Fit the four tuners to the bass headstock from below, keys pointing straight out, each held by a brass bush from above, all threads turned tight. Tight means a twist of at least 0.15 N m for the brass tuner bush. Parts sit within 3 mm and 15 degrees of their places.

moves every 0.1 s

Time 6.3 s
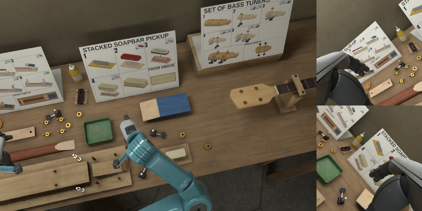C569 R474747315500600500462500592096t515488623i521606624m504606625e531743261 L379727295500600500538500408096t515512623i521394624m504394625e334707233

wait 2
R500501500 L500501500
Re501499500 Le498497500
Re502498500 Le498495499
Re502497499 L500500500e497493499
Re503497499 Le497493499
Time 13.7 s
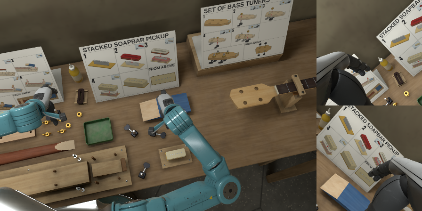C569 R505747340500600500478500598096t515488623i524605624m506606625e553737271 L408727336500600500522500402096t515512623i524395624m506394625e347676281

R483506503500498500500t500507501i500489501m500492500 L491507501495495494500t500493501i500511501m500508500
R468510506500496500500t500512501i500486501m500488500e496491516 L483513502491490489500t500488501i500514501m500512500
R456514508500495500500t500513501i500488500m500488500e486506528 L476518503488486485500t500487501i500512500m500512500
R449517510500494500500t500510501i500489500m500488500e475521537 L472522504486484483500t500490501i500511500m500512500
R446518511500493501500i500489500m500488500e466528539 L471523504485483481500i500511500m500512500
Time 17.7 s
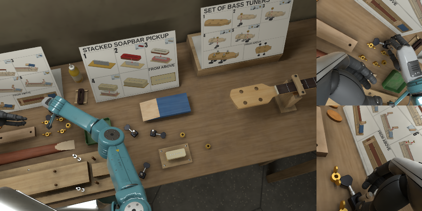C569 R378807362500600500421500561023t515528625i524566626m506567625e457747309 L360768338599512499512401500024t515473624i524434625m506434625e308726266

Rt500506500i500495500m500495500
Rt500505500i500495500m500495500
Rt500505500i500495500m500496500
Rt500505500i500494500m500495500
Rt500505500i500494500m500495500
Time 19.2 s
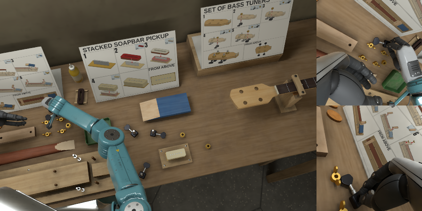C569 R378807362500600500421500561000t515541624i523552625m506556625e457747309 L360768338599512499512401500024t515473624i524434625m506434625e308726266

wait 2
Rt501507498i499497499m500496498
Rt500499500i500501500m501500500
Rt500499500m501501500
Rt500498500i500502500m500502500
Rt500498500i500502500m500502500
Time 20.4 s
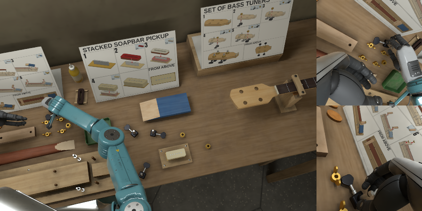C569 R378807362500600500421500561026t515528624i524568625m506570626e457747309 L360768338599512499512401500024t515473624i524434625m506434625e308726266

hold
hold
R500497500
R500493500
R500487501e505490506
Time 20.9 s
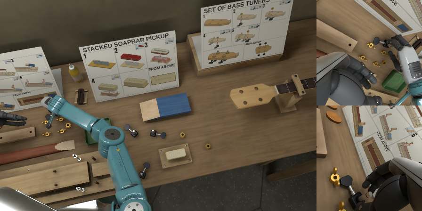C569 R378805362500600500421500561028t515525624i524569625m506568625e457747310 L360768338599512499512401500024t515473624i524434625m506434625e308726266

R501480500e507484510
R501479500e507485509
R500484500499499500500
R500491500
hold
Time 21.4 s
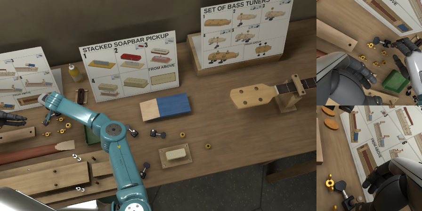C569 R378797362500600500420500561028t515525624i524569625m506568625e460741313 L360768338599512499512401500024t515473624i524434625m506434625e309726266

R500499500
hold
hold
R500507500e499500500
R500515501e497500499
R500519501e495503497
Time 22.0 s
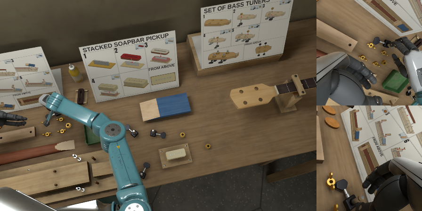C569 R378800363500600500420500561028t515525624i524569625m506568625e459741313 L360768338599512499512401500024t515473624i524434625m506434625e308726266

R500519501
R500516500
R500511500
hold
hold
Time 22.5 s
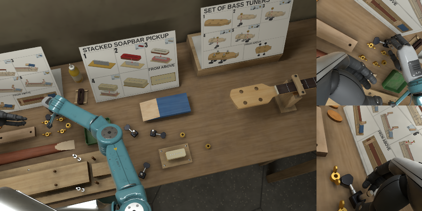C569 R378807363500600500420501561028t515525624i524569625m506568625e457744311 L360768338599512499512401500024t515473624i524434625m506434625e308726266

hold
Rt500505500i500496500m500495500
hold
Rt500505500m500494500
Rt500504500i500496500m500494500
Rt500504500i500496500m500494500
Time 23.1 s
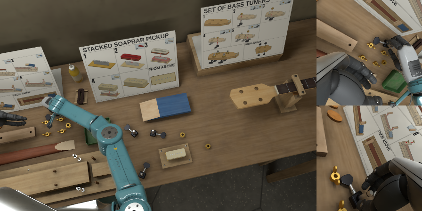C569 R378807363500600500420500561017t515531624i524564625m506562626e457744311 L360768338599512499512401500024t515473624i524434625m506434625e308726266

Rt500504500m500494499
Rt500504500i500496500m500494499
Rt500504500i500496500m500495500
Rt500504500i500496500m500495500
Rt500505500i500496500m500498500
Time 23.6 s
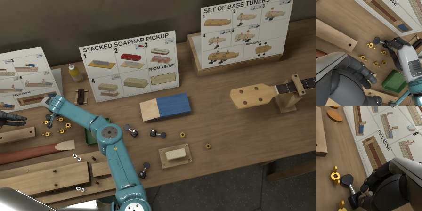C569 R378807363500600500420500561005t515536625i524558625m506554626e457743311 L360768338599512499512401500024t515473624i524434625m506434625e308726266

Rt500499500i500496501m500501500
Rt500501499i499500500m500499499
Rt501507497i499498498m500496498
Rt501514495i498496497m499493497
Rt501516495i499493497m499493497
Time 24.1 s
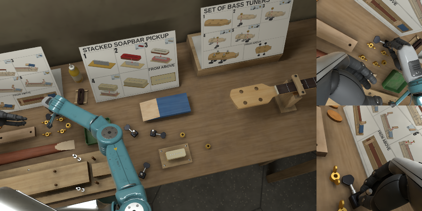C569 R378807363500600500420500561000t516539623i524557625m506551624e457744311 L360768338599512499512401500024t515473624i524434625m506434625e308726266

Rt501513496
R500499500t501509497m500499499
R500497500t501505498i498493498m500498499
R500495500
R500495500
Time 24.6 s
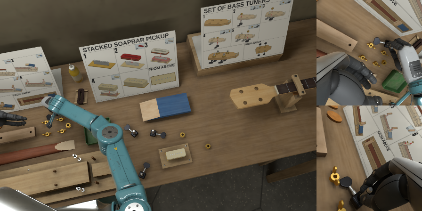C569 R378806363500600500420500561000t515541623i524557625m506548623e457743311 L360768338599512499512401500024t515473624i524434625m506434625e308726266

R500496500t502506498
hold
Rt502508497i499492497
Rt502510497i498492497m500498499
Rt502511496m500497499
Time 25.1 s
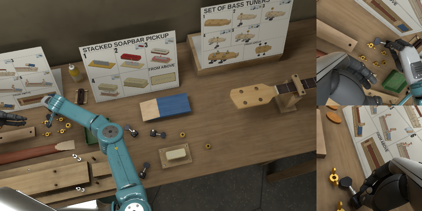C569 R378805363500600500420500561000t515541623i524557625m506548623e458743312 L360768338599512499512401500024t515473624i524434625m506434625e308726266

R500498500i498491497
R500494500
R500487500
R500479500
R507473500500504501500
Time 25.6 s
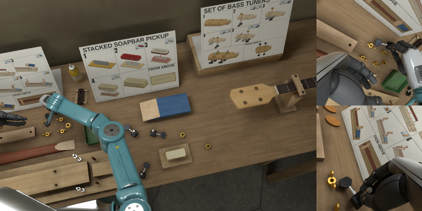C569 R378800363500600500420500561000t515541623i525557625m506547623e459741313 L360768338599512499512401500024t515473624i524434625m506434625e308726266

R518471500500511501500
R531471499499518501500
R540470499499524501500e542487512
R545470498499527501500e541486509
R546470498499528501500
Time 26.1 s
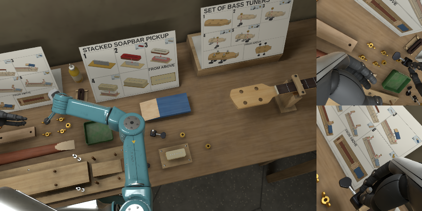C569 R394784362498600500445499584000t516541623i524557625m506547623e479735319 L360768339599512499512401500024t515473624i524434625m506434625e308726266

R547472498499528501500
R547475499500528501500
R546482499500527500500t502512496i498493497
R546492498499527500500e523497498
R546505498499528500500e522502496
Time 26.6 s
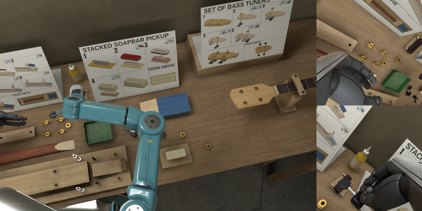C569 R419773362495600502493498600000t516542623i525557625m506547623e495732319 L360768338599512499512401500024t515473624i524434625m506434625e309726266

R547517498500528500500e521509494
R546526498500528500500e520515492
R546531497500528501500e519517491
R546533497500528501500e518517490
R546533498501527500500
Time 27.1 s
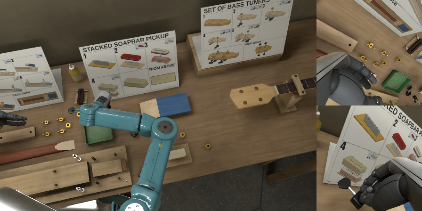C569 R443786360494600505543498590000t516543623i525558625m506547623e506739315 L360768338599512499512401500024t515473624i524434625m506434625e309726266

R542531499501525500500
R535531498501521500500
R524529498500515500500
R511527499
R502522500
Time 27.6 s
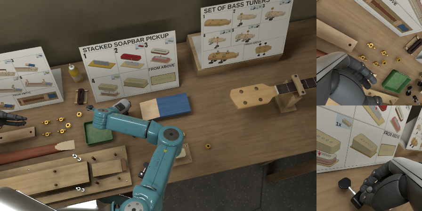C569 R459802360496600508569497572000t516543623i525558625m506547623e510747310 L360768338599512499512401500024t515473624i524434625m506434625e309726266

R500515500
R500508500e498500501
R499504500
R499502500t500506498i499495499m500499499
Rt500499500i500499500m500499500
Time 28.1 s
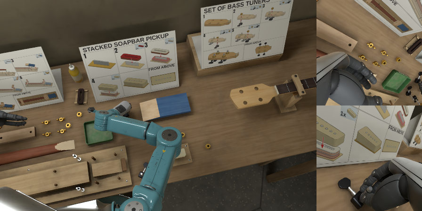C569 R459807360496600508569497572000t516543623i525558626m506547623e510748310 L360768338599512499512401500024t515473624i524434625m506434625e309726266

Ri500501500m500501500
R500500500t500498500i500502500m500502500
Rt500498500i500502500m500503500
Rt500497500i500503500m500504501
Rt499490500i500508499m500515501
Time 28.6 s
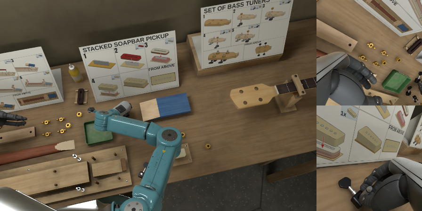C569 R459807360496600508569497572002t517539623i525562626m506550623e510748310 L360768338599512499512401500024t515473624i524434625m506434625e309726266

Rt499485501i500515499m500523502
Rt499482501i498517499m500529501
Ri499509500m500515501
Ri499501500m500505500
hold
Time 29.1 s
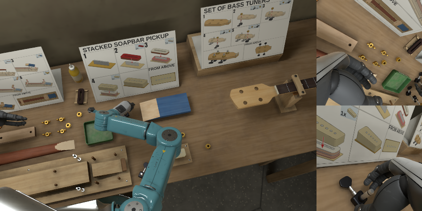C569 R459807360496600508569497572041t515521624i524576625m506576625e510748310 L360768338599512499512401500024t515473624i524434625m506434625e309726266

R500498500m501498500
R500494500t500499500i500499500m501499501
R500488500
R500481500
R500480500
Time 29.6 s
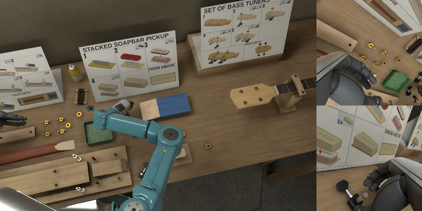C569 R459801360496600508569497572040t515520624i524575625m507575626e510747310 L360768338599512499512401500024t515473624i524434625m506434625e309726266

R500484500
R500491500
hold
hold
hold
R500499500500496500500t500499500i500501500m500501500 L500501500
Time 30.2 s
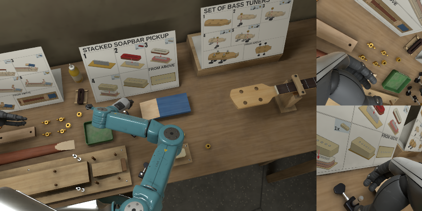C569 R459798360496600508569497572040t515520624i524575625m507575626e511745311 L360768338599512499512401500024t515473624i524434625m506434625e309726266

R501499500500490500500 L500502500
R501499501500481499500
R501498501500473499500t500499500e524488493
R501497501499467500500
R501497501499465500500
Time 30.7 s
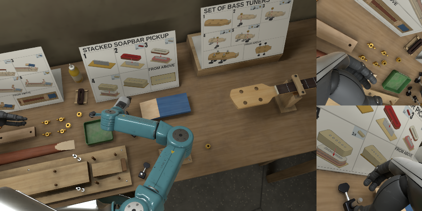C569 R459797360495600505537497593042t515519624i524576625m507576626e521741308 L360768338599512499512401500024t515473624i524434625m506434625e309726267

R501497501499464500500
R501497501499464500500
R501497501500465500500e521484489
R501497501500465500500
R501497501500464499500
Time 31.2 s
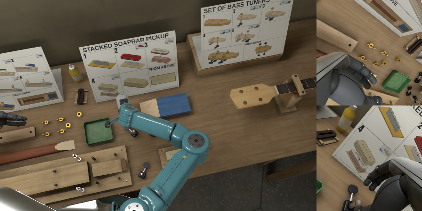C569 R460795361495600501473498596042t515518624i524576625m507576626e532734302 L360768338599512499512401500024t515473624i524434625m506434625e309726266

R501497501500464499500 L500501500
R501497501500465499500
R501497501500465500500
R501497501500464499500
R501497502501464499500
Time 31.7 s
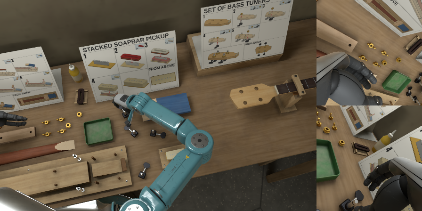C569 R460794361498600498420499560042t515518624i524576625m507576626e534729302 L360769338599512499512401500024t515473624i524434625m506434625e309726267

R500496501501464500500
R499497500501464500500
R499497500501464500500
R500497500501464500500
R500497500501464499500
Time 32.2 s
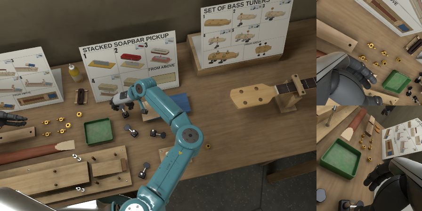C569 R461792361499600499400499499042t515518624i524576625m507576626e525733308 L360769338599512499512401500024t515473624i524434625m506434625e309726267

R500499500501465499500e469499518
R500503501501469500500
R501509501501475500500
R501516500501485499500
R500519500
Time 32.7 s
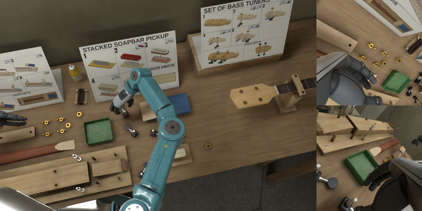C569 R461795361499600500413499451042t515518624i524576625m507576626e510734315 L360769338599512499512401500024t515473624i524434625m506434625e309726267

R500513500
hold
R500500500
hold
R500501500
R500506500
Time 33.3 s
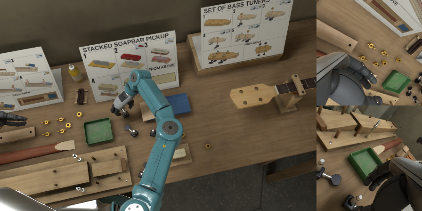C569 R461799361500600500413500451042t515518624i524576625m507576626e509736315 L360769338599512499512401500024t515473624i524434625m506434625e309726267

R499512499
R498519499
R498524498
R499525499
R500524500
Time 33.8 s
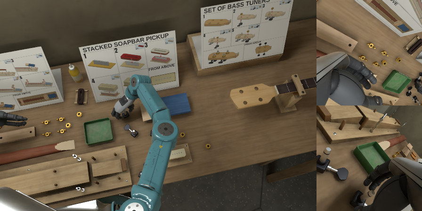C569 R460810361500600500413500451042t515518624i524576625m507576626e506741314 L360769338599512499512401500024t515473624i524434625m506434625e309726267

R500518500
R500511500
R500505500
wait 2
Rt500503500i500498500m500497500
Rt500505500i500496500m500495500
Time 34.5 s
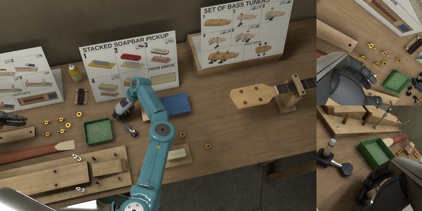C569 R460814361500600500413500451042t515518624i524575625m507575625e503743314 L360769338599512499512401500024t515473624i524434625m506434625e309726267

hold
Rt500505500i500496500m500495500
R500501500t500505500i500496500m500495500
Ri500496500m500495500
Rt500505500i500496500m500495500
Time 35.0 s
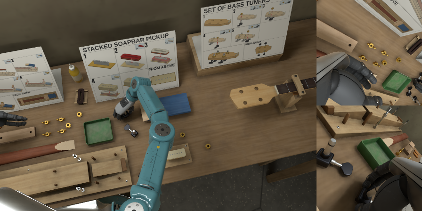C569 R460814361500600500413501451030t515523625i524569625m507567625e503743314 L360769338599512499512401500024t515473624i524434625m506434625e309726267

Rt500505500i500496500m500495500
Rt500501500i500496501m499500500
Ri500496500
Rt500508498i500499499m499496498
Rt501518496i499494498m500491497
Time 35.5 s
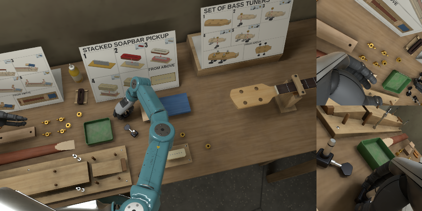C569 R460814361500600500413500451027t515523625i524565626m506566625e503743314 L360769338599512499512401500024t515473624i524434625m506434625e309726267

Rt502527492i498490497m500487496
Rt502529491i498488497m500487495
Ri498488496m499486494
hold
hold
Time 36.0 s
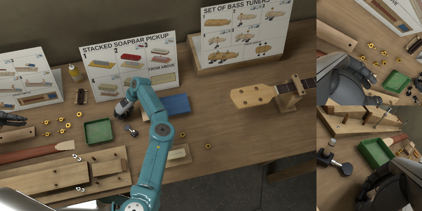C569 R460814361500600500413501451024t515526625i523565625m506565625e503743314 L360769338599512499512401500024t515473624i524434625m506434625e309726267

R500495500
R499487499
R495471498e515484502
R488459495500501500500e518478502
R473461489500503500500e512482502
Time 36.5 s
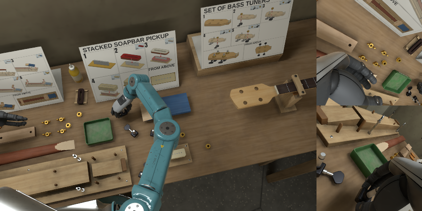C569 R458803360501600501413501451024t515526625i523565625m506565625e508738315 L360769338599512499512401500024t515473624i524434625m506434625e309726267

R458471484499504501500e502489502
R450477481499504501500
R449477480500503500500
R450477480500503500500
R451477480500504501500e483490508
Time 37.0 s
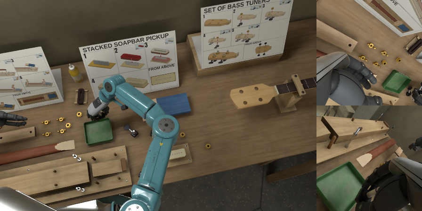C569 R433790350501600500410501457024t515526625i523565625m506565625e505733317 L360769338599512499512401500024t515473624i524434625m506434625e309726267

R450478480500504501500e480489508
R450477480500504500500e475489508
R450478480499504500500e472489507
R449477480500504501500e469488506
R450477480500504501500e467488505
